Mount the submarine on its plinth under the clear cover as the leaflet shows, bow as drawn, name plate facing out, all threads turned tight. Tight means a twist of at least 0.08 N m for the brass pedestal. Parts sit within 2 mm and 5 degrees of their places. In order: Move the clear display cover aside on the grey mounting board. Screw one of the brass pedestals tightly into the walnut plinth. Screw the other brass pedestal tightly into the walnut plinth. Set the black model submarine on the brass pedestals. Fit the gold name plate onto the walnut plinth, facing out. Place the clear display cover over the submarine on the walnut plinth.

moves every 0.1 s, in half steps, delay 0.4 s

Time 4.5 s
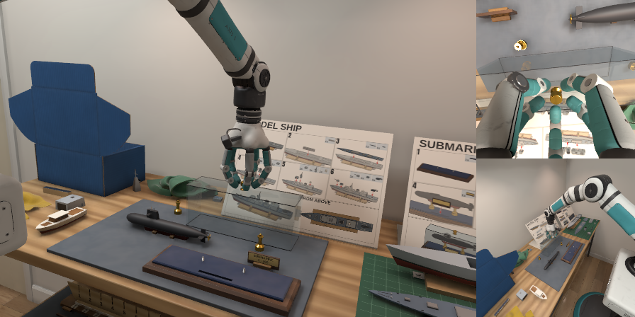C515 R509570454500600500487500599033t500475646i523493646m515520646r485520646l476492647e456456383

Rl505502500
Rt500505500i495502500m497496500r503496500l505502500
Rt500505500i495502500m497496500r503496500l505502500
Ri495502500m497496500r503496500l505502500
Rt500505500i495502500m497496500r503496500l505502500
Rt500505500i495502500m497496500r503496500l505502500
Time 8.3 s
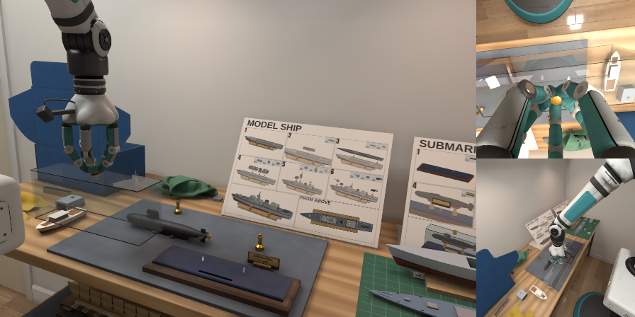C515 R428558425500600500487500599011t500487645i513496646m509512646r492511646l488496646e417422354

hold
hold
hold
R501502499503500500500
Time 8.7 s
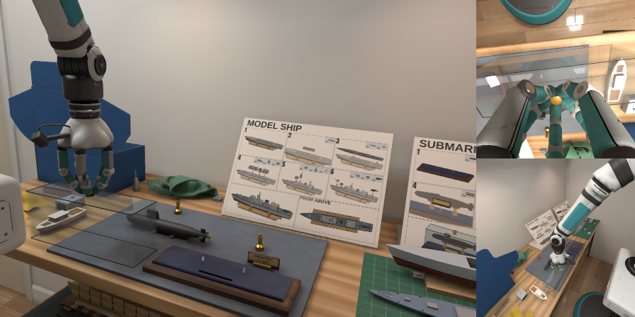C515 R426568424500600500487500599011t500487645i513496646m509512646r492511646l488496646e418425361

R503508497503502500500
R501508496503502500500
R500504497
R500502497
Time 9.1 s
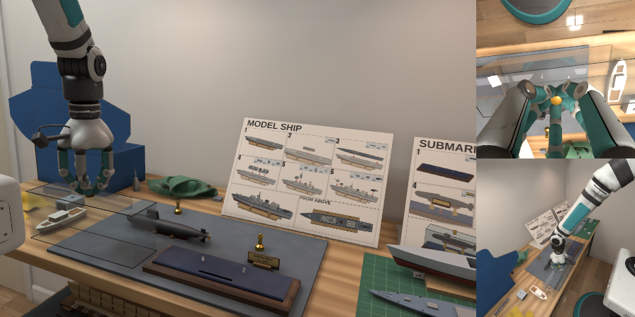C515 R426568425500600501487499599011t500487645i513496646m509512646r492511646l488496646e418425362

hold
hold
Rt500522485i468512473r521473473l532511472
hold
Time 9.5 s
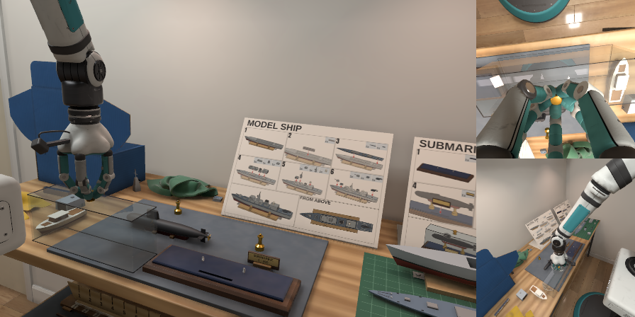C515 R426570424500600502488498599011t500487645i513496646m508512646r492511646l488496646e418426363

hold
R501500499t500511493i482507488m489484488r511485488l518506488
Rt500499500i499500500m500499500r500499500l500500501
R500498497i501500500m500501500r499500500l499500500
Rr500501500
Rt500500499i500500499m500500499r500500499l500500499
Ri500500499m500500499r500501499l500500499
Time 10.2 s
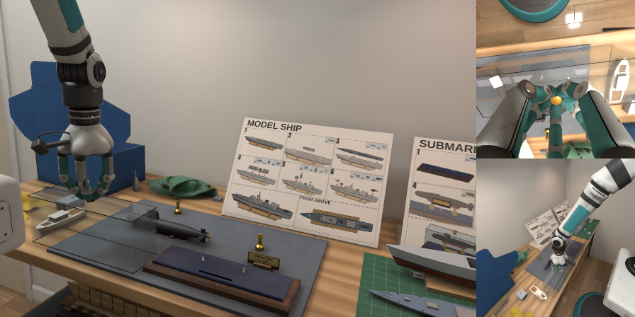C515 R426571424500600502488498599012t500487645i513496646m509512646r492511646l488496646e418426363

R501498496t500495499i505499499m503504499r498504499l496499499
Rt500489501i510497500m506508500r495508500l490496500
Rm506508500r494508500l489496500
Rt500494502i506498501m503505501r496505501l493497501
hold
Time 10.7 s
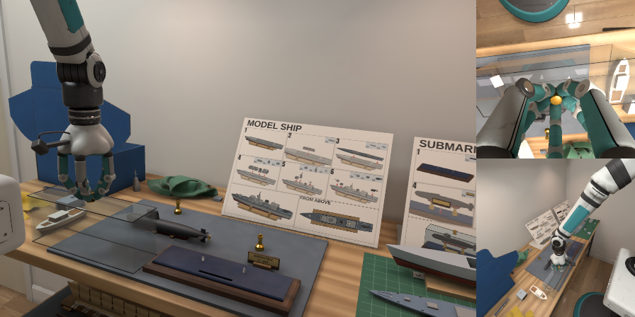C515 R426571424500600502488498599016t500485645i515495646m510514646r490513646l485496647e418426363

hold
Rm500499500
hold
hold
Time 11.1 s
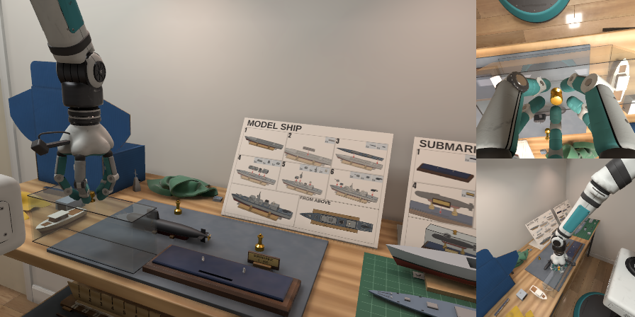C515 R426571424500600502488498599036t500475647i524492646m515521647r485521646l475492647e418426363

hold
R501490499
R500476497
R500460497
R500450497
R501456499
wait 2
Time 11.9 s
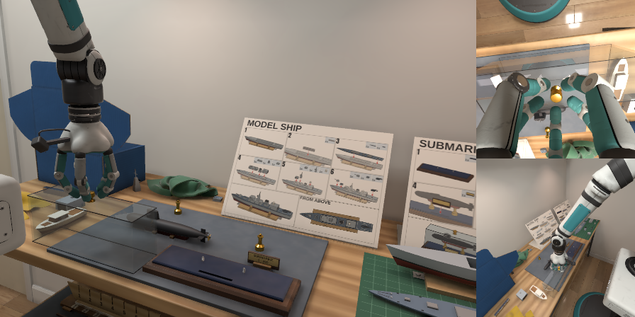C515 R426568424500600502488498599035t500475647i524492646m515521646r485521647l475492647e418425361

R501500496
R501498496
R510504510500490500500
R528516537500474500500
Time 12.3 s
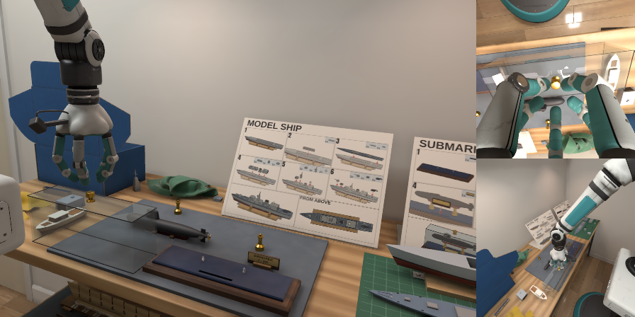C515 R426561424500600502488498599035t500475647i524492646m515521646r485521647l475492647e417423355

R546528559500454500500
R556534574500432500500
R558536577499418499500
R557536576500412497500
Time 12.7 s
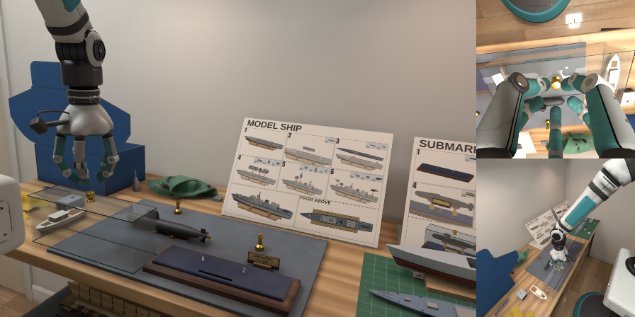C515 R428562426500600502483498599035t500475647i524492646m515521646r485521647l475492647e418424359

R554534570501410499500
R553532569501408499500
R553530569501408499500
R553532571501408499500
